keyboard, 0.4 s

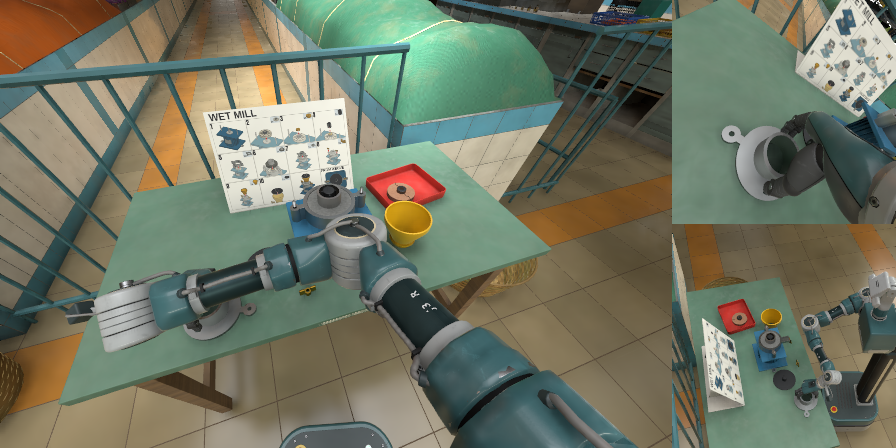R -290 520 235, 0 100 -1, -5 1 100, 79, tips 15 0 125, 24 92 126, 6 95 126, -10 41 66, -21 39 60. Base. Head -3 47. Camera 568, 0 74 67, 100 0 0

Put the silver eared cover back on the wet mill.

> a1 f7 x27 thumb 0 8 0 index 0 -5 0 middle 0 -3 -1
